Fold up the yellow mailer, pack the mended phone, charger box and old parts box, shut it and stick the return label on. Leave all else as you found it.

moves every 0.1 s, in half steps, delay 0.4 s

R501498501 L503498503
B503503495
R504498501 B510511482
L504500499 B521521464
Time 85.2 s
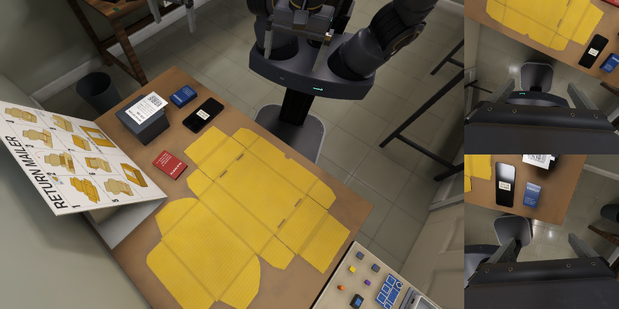C562 R457610419500600500408500540110e510529472 L536600366500600500408500539110e610529390

B531531447
B537537437
B540540431
B540539431
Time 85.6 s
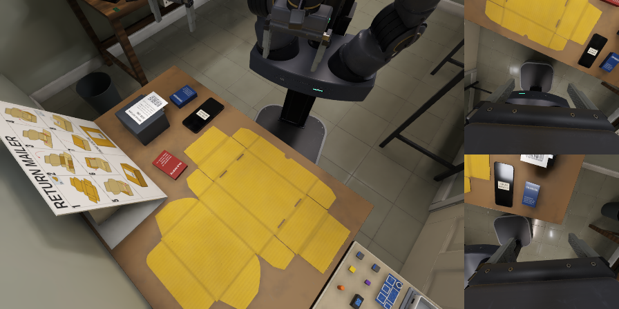C562 R458610421501600500410501544110e514529470 L534600364500600500410500544110e609529383

B536535438
B529528450
L501498504 B519519467
B509509485
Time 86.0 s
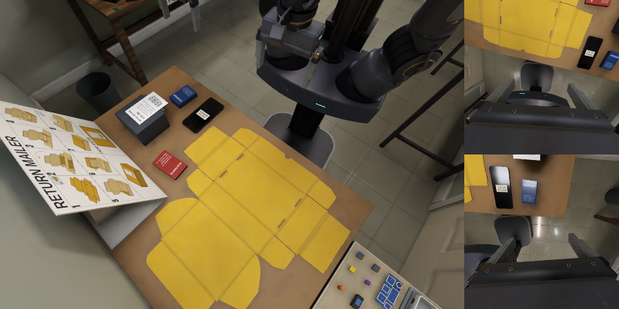C562 R462610423500600500420500560110e526529462 L527600353500600500420500560110e604529358

hold
hold
hold
hold
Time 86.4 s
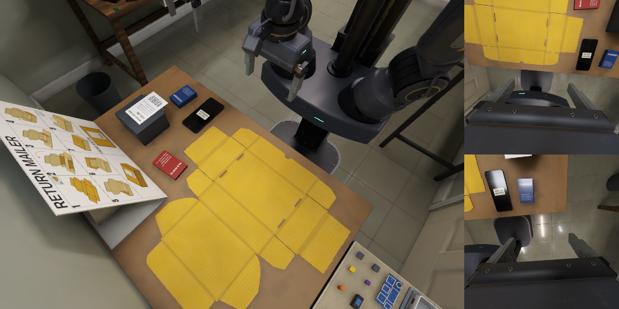C562 R465610424500600500427500568110e533529456 L521600347500600500427500568110e599529345

hold
hold
hold
R516512462494486500500 L511516497500500500495
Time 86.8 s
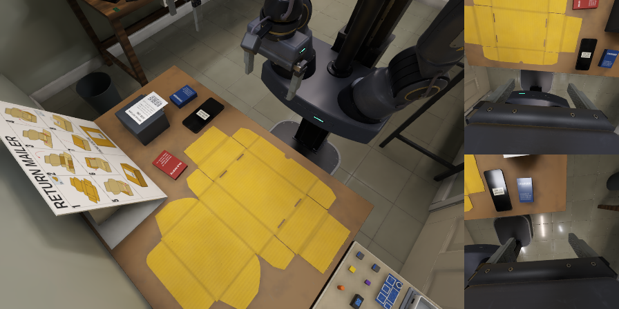C562 R464610424500600500427500568110e532529456 L521600348500600500427500568110e599529345

R529526421489474500500 L517534494500500500490
R536534397489468500500 L523544492
R536532400489468500500 L523542492500498500485
R535534401486466500500 L521542493
R535534401486466500497 L523542495500498500495
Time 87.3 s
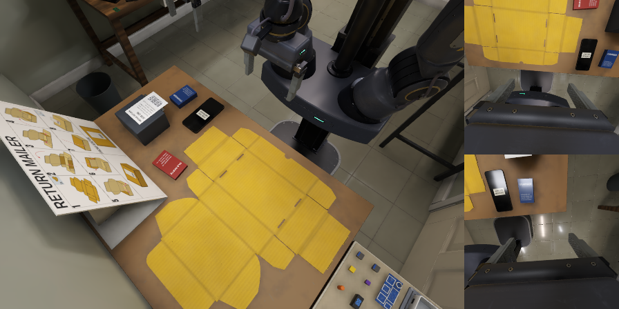C562 R466612419501600497422502563110e531529456 L522603347501600500426500568110e599529345

R536534400486468500500 L523542495
R535532398486468500496 L523542492499500501495
R535532401486468500500 L523542492
R536534400486466500500 L521544493501500501495
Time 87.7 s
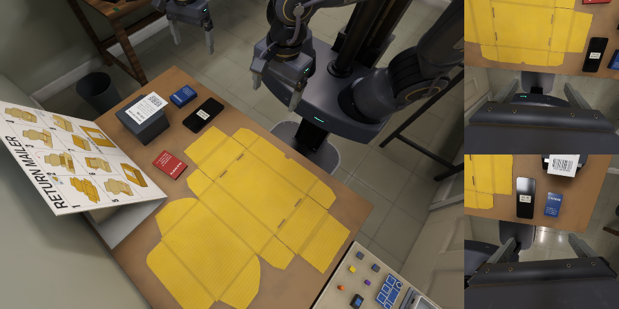C562 R474620396503599488409507540110e523530452 L527613346501600500426500567090e601529344

R535534401486466500500 L521542493501498501500
R535534398486466500500 L521544493500498500494
R533532403486468500500 L521542493
R535532401486468500497 L521542493500500500495
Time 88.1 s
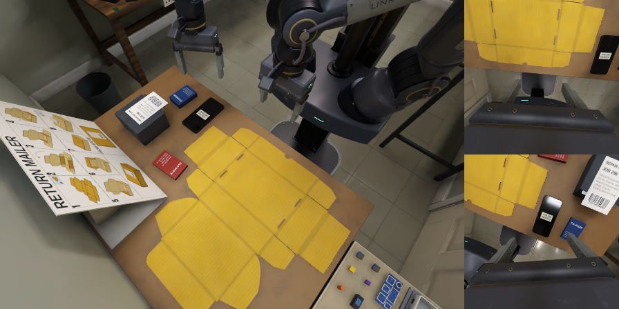C562 R479627378506598482403510521106e513532445 L530621344500600500426500567080e601529343

R535532401486468500500 L521542493
R535532401487468501500 L521542493500498500495
R533534400487468501500 L523544495
R533532403487468498500 L521542493500498500495
